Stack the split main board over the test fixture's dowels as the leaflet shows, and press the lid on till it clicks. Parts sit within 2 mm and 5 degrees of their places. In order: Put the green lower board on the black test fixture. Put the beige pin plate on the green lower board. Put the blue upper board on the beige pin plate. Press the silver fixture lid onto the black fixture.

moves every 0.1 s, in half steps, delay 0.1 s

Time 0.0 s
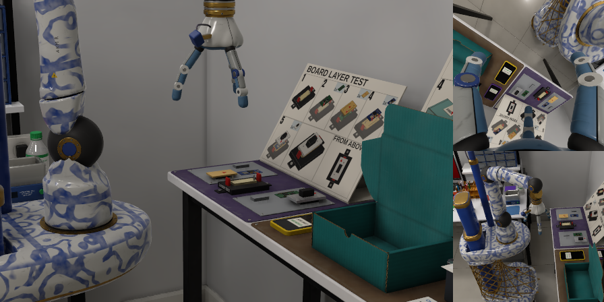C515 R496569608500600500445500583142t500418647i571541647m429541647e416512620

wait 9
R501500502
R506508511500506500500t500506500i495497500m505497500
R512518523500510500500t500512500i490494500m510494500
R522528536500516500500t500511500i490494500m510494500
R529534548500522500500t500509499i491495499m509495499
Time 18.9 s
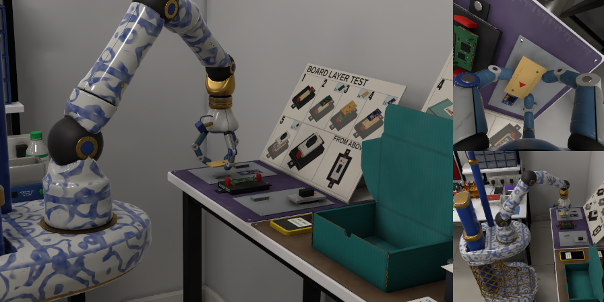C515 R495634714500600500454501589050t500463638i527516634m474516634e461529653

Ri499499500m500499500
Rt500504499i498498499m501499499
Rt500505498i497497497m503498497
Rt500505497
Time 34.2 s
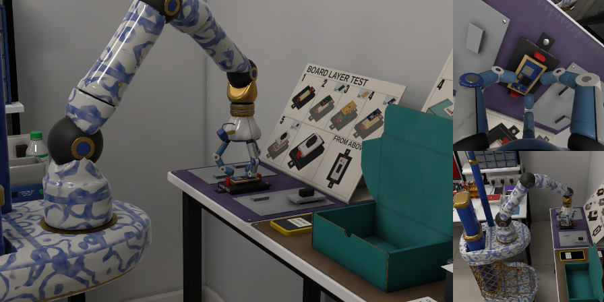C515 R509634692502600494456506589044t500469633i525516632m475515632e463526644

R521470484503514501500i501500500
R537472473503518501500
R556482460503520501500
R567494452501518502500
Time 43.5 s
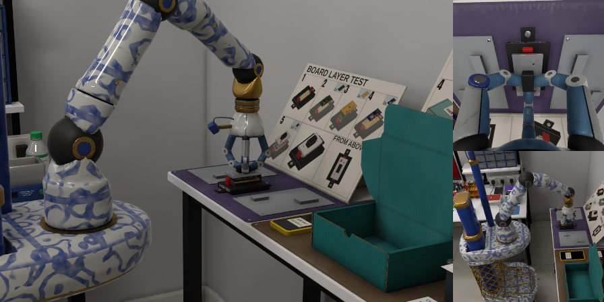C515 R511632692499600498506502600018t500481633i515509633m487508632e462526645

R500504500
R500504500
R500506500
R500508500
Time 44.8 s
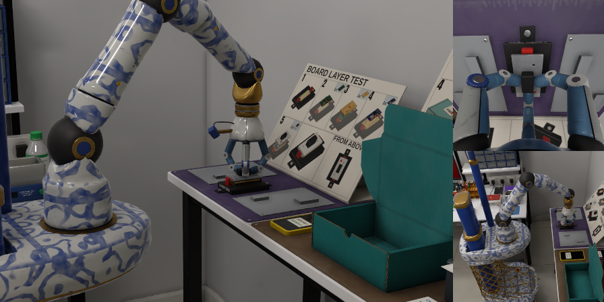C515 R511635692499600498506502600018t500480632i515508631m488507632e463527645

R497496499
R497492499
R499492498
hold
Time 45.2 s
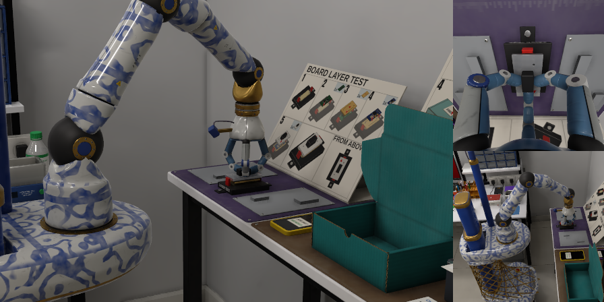C515 R511634692499600498506502600019t500481632i515509633m487508633e463526645

R500494500
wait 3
Rt500502499i497497498m501500500
Rt500501500i499500500m500500501
R498494501t500499500i501501500m499500500
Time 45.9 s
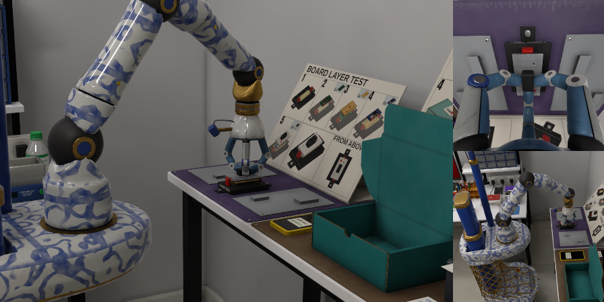C515 R511634692499600498506502600019t500481633i515509633m487508634e463526645

R498494501t500498500i502501500m498501500
R500492500t500497500i503501500m498501499
R499492498t500497499i503501500m497502499
R499486498t500492500i507504500m491505500
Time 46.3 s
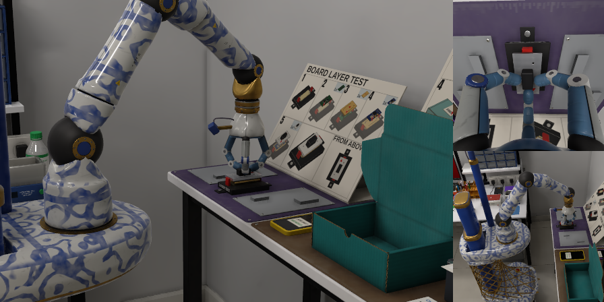C515 R511632692499600498506502600026t500477632i518510633m484509633e462526645

R500482500t500489502i511507501m487508501
R500472500t500488507i514508507m484509507
R497464499t500486513i516509514m484509513
R494448497t500489510i512507511m488507511
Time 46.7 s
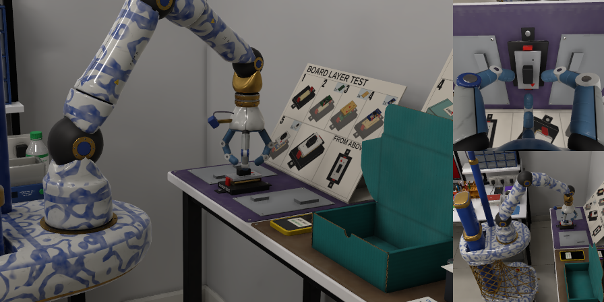C515 R511627692499600498506502600060t500462640i533519641m467519641e460524643

R490436494t500494506
R484434491t500498502
R481438490
R482452492t500498499
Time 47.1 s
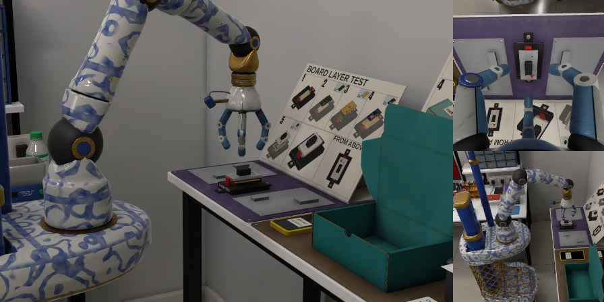C515 R508612690500600498506502600074t500456647i539523646m461523646e453520639

R487466493t500499500
R490478494
R494486497
R496492497
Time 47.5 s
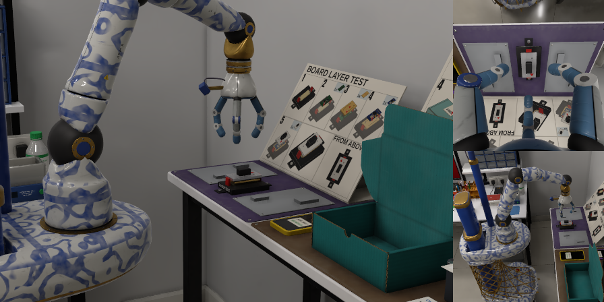C515 R506607689500600498506502600075t500455647i539523646m461523646e450518637

hold
hold
R500500500
hold
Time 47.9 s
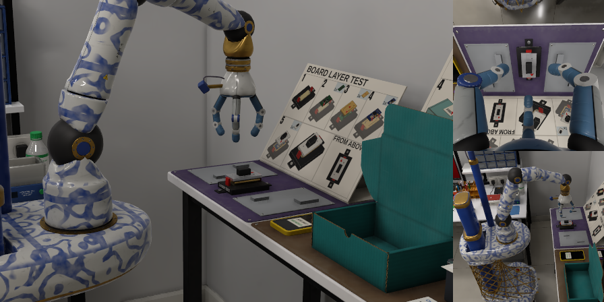C515 R506607689499600498506502600075t500455647i539523646m461523646e449518637

hold
hold
hold
hold
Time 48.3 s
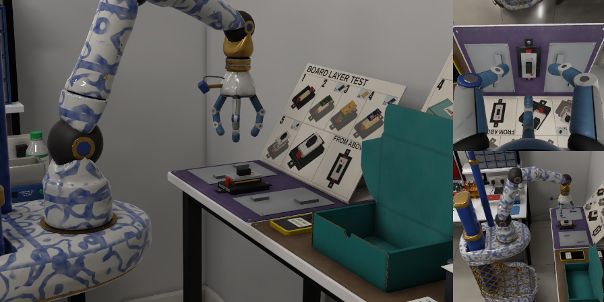C515 R506607689499600498506502600075t500455647i539523646m461523646e449518637

done
